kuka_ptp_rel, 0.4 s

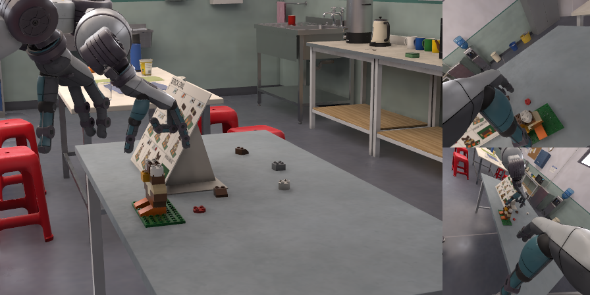R joints -16 58 61 123 -78 90 142, 385 -540 294, 1 0 -100, 66 75 0, 119, tips 21 -14 152, 30 130 154, 6 130 155. L joints 107 16 -98 113 46 -89 100, 615 -149 179, 0 1 -100, -100 0 0, 82, tips 22 12 152, 22 -127 153, 9 -54 93. Torso joints 495. Base. Camera 299 -1832 554, 26 94 -22, 96 -27 -2

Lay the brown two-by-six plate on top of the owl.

R: PTP_REL {A1 -0.13, A2 -0.12, A3 -0.23, A4 -0.13, A5 -0.13, A6 -0.06, A7 -0.22}
L: PTP_REL {A1 2.91, A2 5.36, A3 0.68, A4 -7.15, A5 4.09, A6 14.81, A7 -21.41}
L: GRIP(53.1)
L: SET_thumb({thumb_x 0.3, thumb_y -14.2, thumb_z 0.3})
L: SET_index({index_x 0.1, index_y 14.0, index_z 0.0})
SET_torso({t1 1.5})
